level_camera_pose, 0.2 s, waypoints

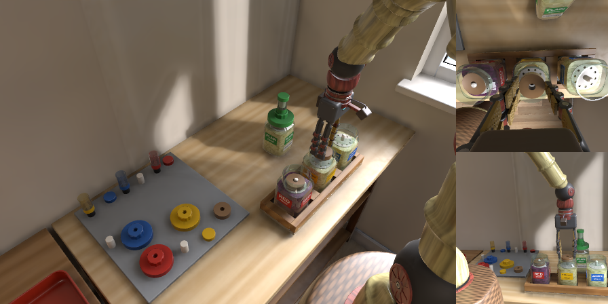R 279 669 712, 0 100 0, 70 0 72, 49. Base. Camera 854, -1 70 72, 100 1 0
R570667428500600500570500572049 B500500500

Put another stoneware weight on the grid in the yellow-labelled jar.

R570667428500600500570500572066
